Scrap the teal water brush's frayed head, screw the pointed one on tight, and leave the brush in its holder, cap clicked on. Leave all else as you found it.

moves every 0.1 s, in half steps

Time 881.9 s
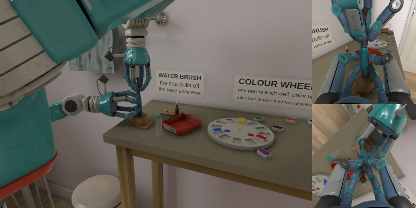C520 R485544421499600499519501598008t500489623i510500623m500510623r489500622e517471359 L485559420600500495496429429020t500516622i517500622m500483622r483500622e361576420

R500494500500394500500t500517489i477499484m500477484r523499485e508516500 Lt501481489i474504484m506522487r521504487
R500492498500392500500i477499484r523499485 Lt501481489i474504484m506522487r521505487
R498492498500392502500i477499484r523499485e506512500 Lt501481489i474504484m506522487r521505487
R498494500502392502500i477499484r523499484e508514498 Lt501481489i474504484m506522488r521505488
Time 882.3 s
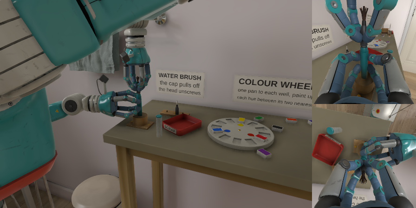C520 R485544421500600498443501582007t500489623i510500622m500509623r489500622e518474359 L485559420600500495496429430020t500516622i517500622m500483622r483500622e361576420

R500494500502390502500 Lt501481489i474504484m506522487r521505487
R500494498500392500500 Lt501481489i474504484m506522487r521505487
R498494498500394500500t500517489i477499484r523499485e504512500 Lt501481488i474504484m506522487r521505487
R498496498500392500500i477499484r523499485 Lt501481489i474504484m506522487r521505487
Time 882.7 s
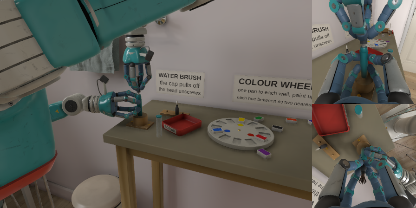C520 R485544421501600499401501516007t500489623i510500622m500509623r489500622e520478359 L485560420600500495496429430020t500516622i517500622m500483622r483500622e361576420

R498498498500392500500i477499484r523499485e504510500 Lt501481489i474504484m506522487r521505487
R500498498500390502500i477499484r523499484 Lt501481489i474504484m506522487r521505487
R498498500500390502500i477498484r523498484 Lt501481489i474504484m506522487r521505487
R500498498500392500500i477498484r523498484e506514498 Lt501481489i474504484m506522487r521505487
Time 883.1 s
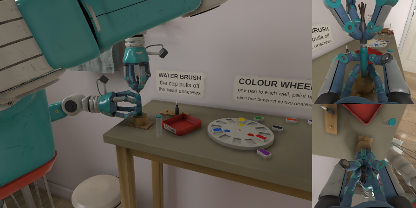C520 R485544421501600499421500439007t500489623i510500622m500509623r489500622e521481359 L485560420600500495496429430020t500516622i517500622m500483622r484500622e361576420

R498498498502392500500i477498484r523498484 Lt501481489i474504484m506522487r521505487
R498498498500392502500i477498484r523498484 Lt501481489i474504484m506522487r521505488
R500498498500392502500i477498484m499477484r523498484e504510498 Lt501481489i474505484m506522487r521505488
R500496500500394500500i477498484m499477484r523498484 Lt501481488i474505484m506522487r521505487
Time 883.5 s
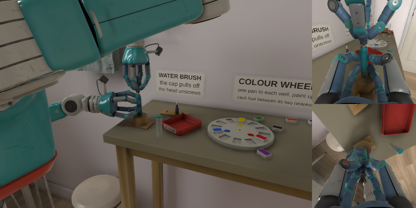C520 R485544421500600500490500400007t500489623i510500622m500509623r489500622e522484359 L485560420600500495496429430020t500516622i517500622m500483622r483500622e361576420

R498496500502418500500i477498484m499477484r523498484 Lt501481488i474505484m506522487r521505487
R498498500500458500500i477498484m499477484r523498484 Lt501481489i474505484m506522487r521505487
Ri477498484m499477484r523498485 Lt501481489i474505484m506522487r521505487
Ri477498484m499477484r523498485 Lt501481489i474505484m506522487r521505487
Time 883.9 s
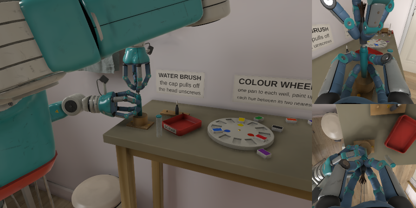C520 R485544421501600500528500404007t500489623i510500622m500509623r489500622e522485359 L485560420600500495496429430020t500516622i517500622m500483622r483500622e361576420

Ri477498484m499477484r523498484 Lt501481489i474505484m506522487r521505487
R500492498i477498484m499477484r523498484 Lt501481489i474505484m506522488r521505488
R500484498500500502500i477498484m499477484r523498484 Lt501481489i474505484m506522488r521505488
R500476498498506502500i477498484m499477484r523498485 Lt501481489i474505484m506522487r521505488
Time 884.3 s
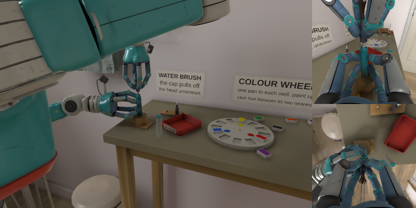C520 R485542421500600500527500404007t500489623i510500622m500509623r489500622e523485359 L485560420600500495496429430020t500516622i517500622m500483622r483500622e361576420

R500474498498516500500i477497484m499477484r523497485 Lt501481489i474505484m506522487r521505488
R504472498500526500500i477497484m499477484r523497484 Lt501481489i474505484m506522487r521505488
R510470496500534500500i477497484m499477484r523497484 Lt501481489i474505484m506522487r521505488
R522478495500538500500i477497484m499477484r523497484e503480486 Lt501481489i474505484m506522487r521505488
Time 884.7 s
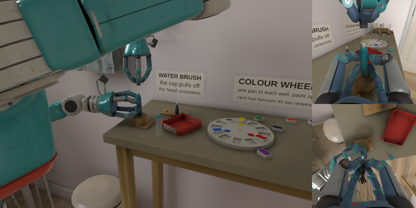C520 R487537421500600499510499400007t500489623i510500622m500509623r489500622e522482358 L485560420600500495496429430020t500516622i517500622m500483622r483500622e361576420

R532494493500538500500i477497484m499477484r523497485e509492482 Lt501481489i474505484m506522487r521505488
R536506492500538498500i477497484m499477484r523497485e513502481 Lt501481489i474505484m506522487r521505488
R537514490500536498500i477497484m499477484r523497484e513504481 Lt501481489i474505484m506522487r521505488
R537514490500536500500i477497484m499477484r523497484 Lt501481489i474505484m506522487r521505488
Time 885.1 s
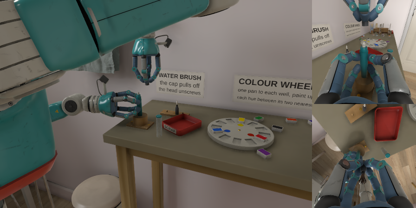C520 R494538420500600500481500402007t500489623i510500622m500509623r489500622e525481354 L485560420600500495496429430020t500516622i517500622m500483622r483500622e361576420

R537516490500538500500i477497484m499477484r523497484 Lt501481489i474505484m506522487r521505488
R536516492500538500500i477497484m499477484r523497485 Lt501481489i474505484m506522487r521505488
R536516492500538500500i477497484m499477484r523497485 Lt501481489i474505484m506522487r521505488
R536516492500536498500i477497484m499477484r523497484 Lt501481489i474505484m506522487r521505488
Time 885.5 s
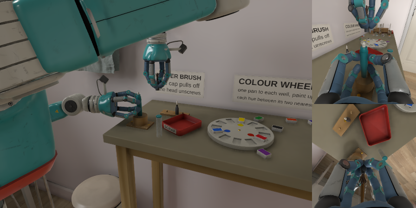C520 R502542418499600499454499411007t500489623i510500622m500509623r489500622e527483350 L485560420600500495496429430020t500516622i517500622m500483622r483500622e361576420

R537516490500536498500i478497484m499477484r523497484 Lt501481489i474505484m507522487r521505488
R537516490500538500500i478497484m499478484r523497484 Lt501481489i474505484m507522487r521505488
R537514490500538500500i478497484m499478484r523497484 Lt501481489i474505484m507522487r521505488
R536516492500536500500i478497484m499478484r523497484e507502486 Lt501481489i474505484m507522487r521505488
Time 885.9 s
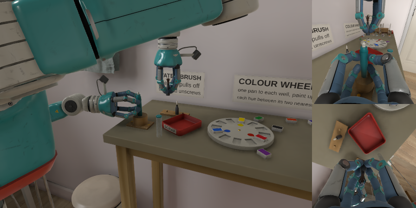C520 R511546416500600499431499428007t500489623i509500622m500509622r489500622e530485347 L485560420600500495496429430020t500516622i517500622m500483622r483500622e361576420

R534520492500536498500i478497485m499478485r523497485 Lt501481489i474505484m507522487r521505488
R530524491500538498500i478496485m499478485r523496485 Lt501481489i474505484m507522487r521505488
R526530493500538500500i478496485m499478485r523496484 Lt501481489i474505484m507522487r521505488
R520532495500538500500i478496485m499478485r523496484 Lt501481489i474505484m507522487r521505488
